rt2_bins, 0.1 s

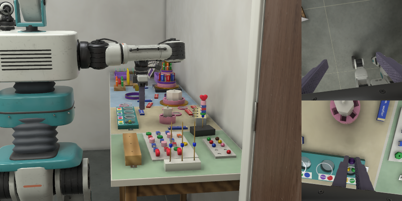R 385 -442 98, 0 0 -100, -100 1 0, 17. L 406 172 312, 0 0 -100, 0 -100 0, 128. Base. Camera -1308 -262 556, 96 -13 -24, -13 -99 0

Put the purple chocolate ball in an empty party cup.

0 144 138 127 128 128 128 227 128 128 128 128 128 128 0 128 128 128
